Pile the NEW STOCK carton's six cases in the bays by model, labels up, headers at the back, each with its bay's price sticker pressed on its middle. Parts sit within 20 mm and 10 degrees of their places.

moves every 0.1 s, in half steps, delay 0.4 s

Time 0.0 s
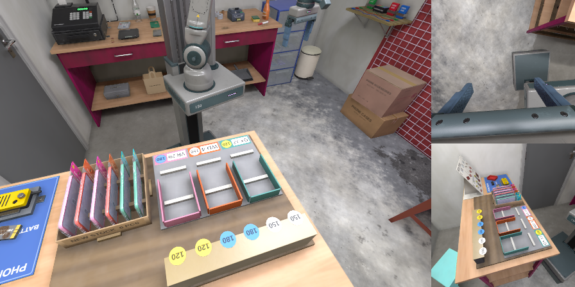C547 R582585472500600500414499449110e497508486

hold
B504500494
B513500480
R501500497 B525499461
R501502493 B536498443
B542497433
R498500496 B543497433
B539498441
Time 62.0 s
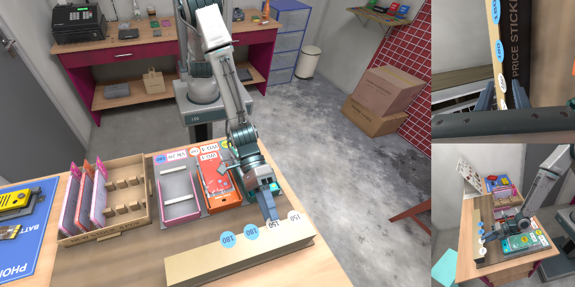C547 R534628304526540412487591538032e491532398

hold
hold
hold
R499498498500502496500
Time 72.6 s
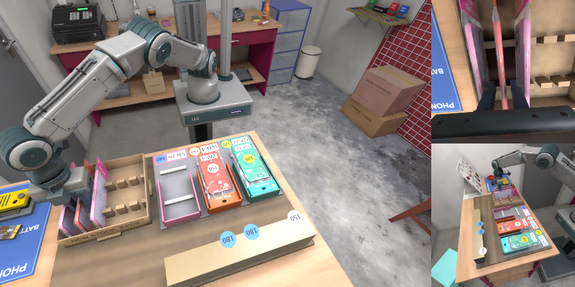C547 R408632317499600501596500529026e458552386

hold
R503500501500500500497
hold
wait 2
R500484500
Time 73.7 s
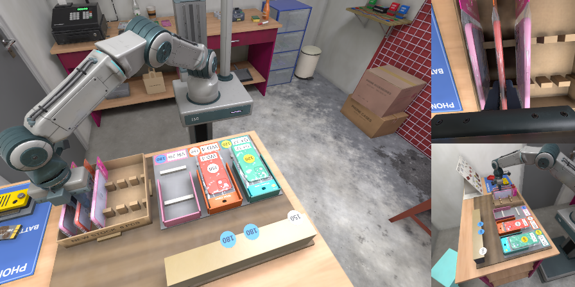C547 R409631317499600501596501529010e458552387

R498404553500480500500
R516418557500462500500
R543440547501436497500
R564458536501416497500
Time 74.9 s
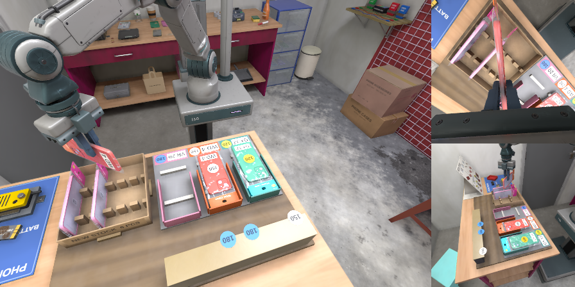C547 R427596335503600500532500595010e468523411

R587514531491404482500
R590516530490406481500
R592518529489406479500
R593522530489408479500
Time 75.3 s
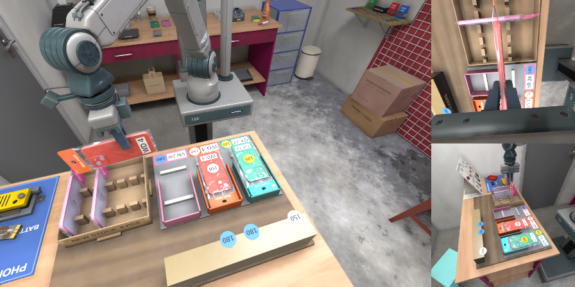C547 R445597341508600500463503593010e471517420

R591530531489416474500
R590540530488426468500
R587552529488438461500
R585558528489448458500
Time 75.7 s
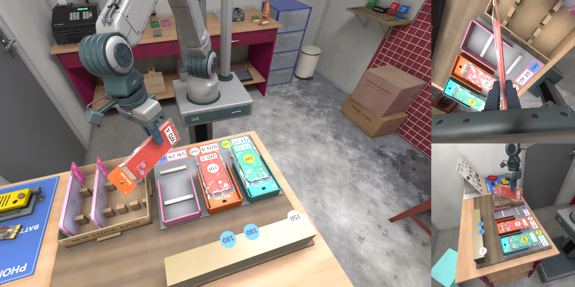C547 R465601347521598503411518542010e472514427

R572554525491458462500
R555542519495468469500
R531522511497482481500
R513508502
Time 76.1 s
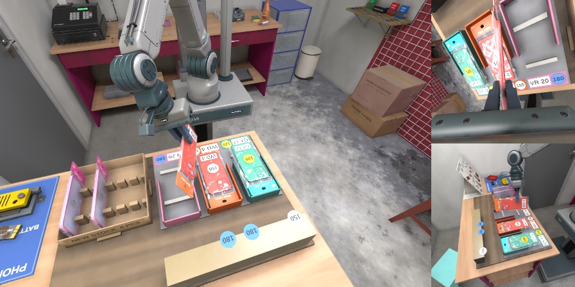C547 R482608353537592509407537499010e470515425

hold
hold
hold
R505514502
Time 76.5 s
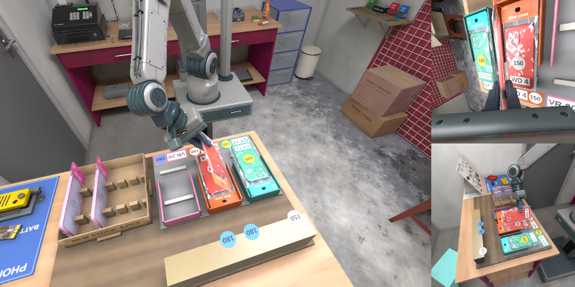C547 R493617357553583516420556476010e466519420

R511528503
R518542504503500501500
R521546505
R519542506
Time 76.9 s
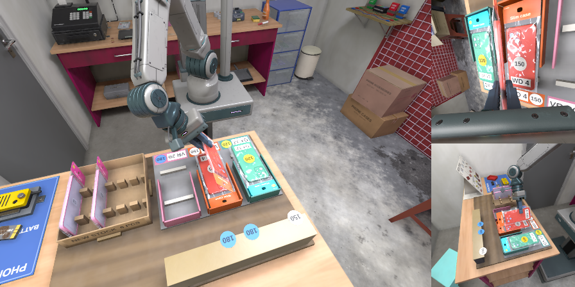C547 R493617356554583516421556476010e466519420

R514530504500500500530
R506514503
hold
hold
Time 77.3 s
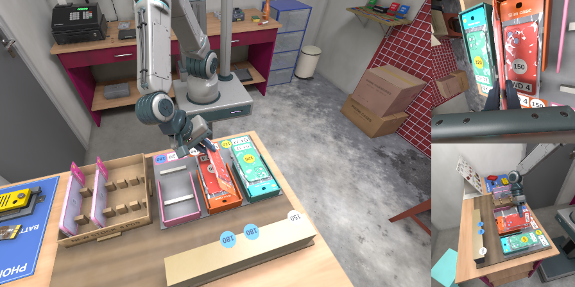C547 R497624357553583517421556477010e465521416

R498500501
R489504497
R478510493
R470518491
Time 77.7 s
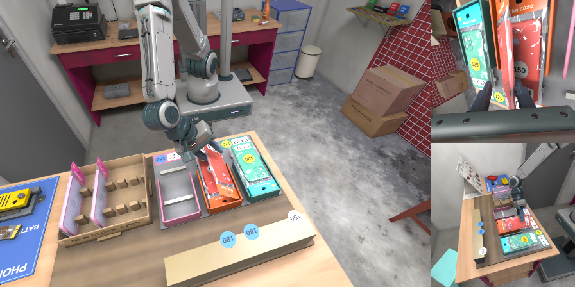C547 R498628358553583517421556477040e465522414

R468526490
R468528490
R473522492
R478516493
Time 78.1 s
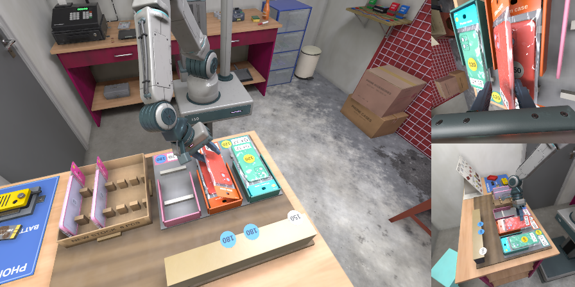C547 R496629357553583517421556477040e464523413

R482510496
R482500496
R484490495
R488480495
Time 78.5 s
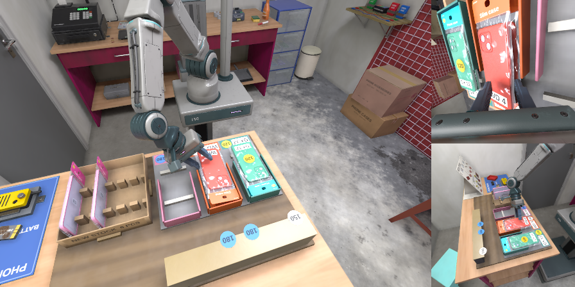C547 R490634355553583517421556477040e461526410

R494478497
R497484499
hold
hold
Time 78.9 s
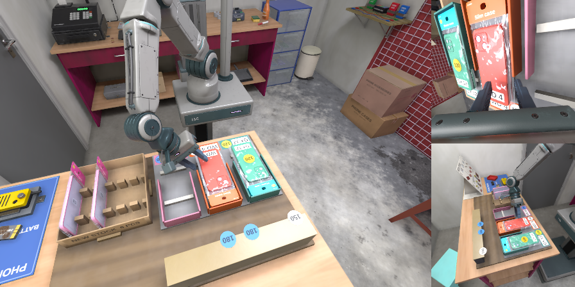C547 R486634354553583517421556477040e459527409

hold
R500494500499516503492
R502488499501536506500
R504482498504556507500
R509480495505570509500
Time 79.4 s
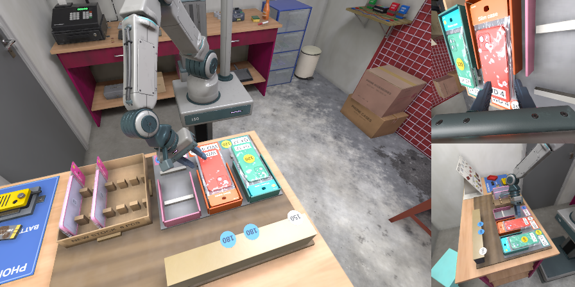C547 R486631354553583517421556477040e460526411

R517482489506576511500
R526486489506578511500
R533490485505578509500
R535492484505580509500
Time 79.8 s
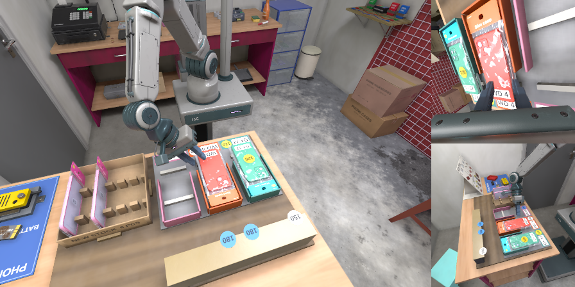C547 R486629354553584506416553495032e462522416

R538490482506580511500
R540490481506578511500
R539492480502570508500
R541494479499564507500
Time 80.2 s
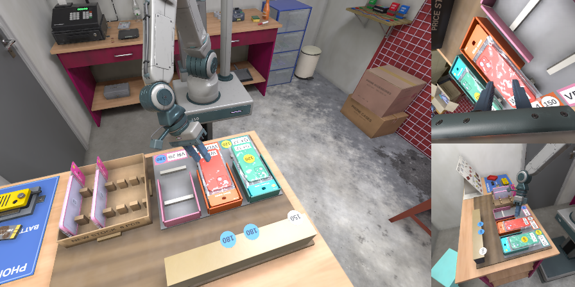C547 R491626351544588483422547542032e471515425

R553496468488552504500
R572498453476540501500
R588500440462526497500
R602500431454514495500
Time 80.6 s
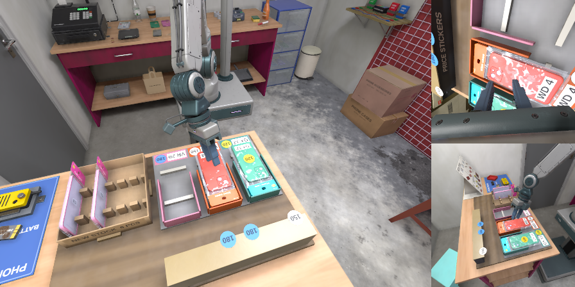C547 R498625348524591467452541577032e483511431

R605502429452506491500e573526462
R604504427452500487500e562534450
R601504429452496482500e547540439
R597506431453492479500
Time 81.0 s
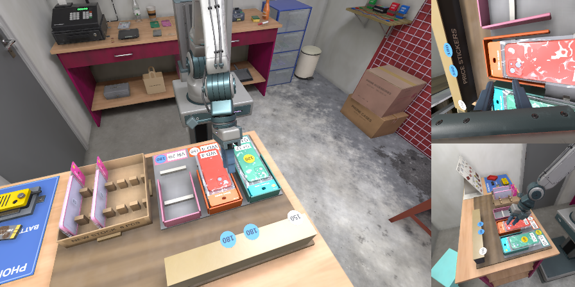C547 R511624339511585449475552581032e495512431

R584504440458492481500
R567504451468492485500
R542502469479496491500
hold
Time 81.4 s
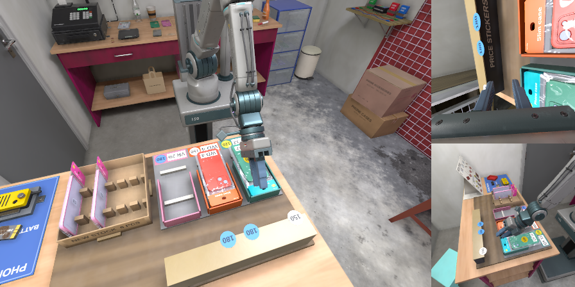C547 R532624324516563424481578560032e508519421

hold
hold
R500500500
R501502497
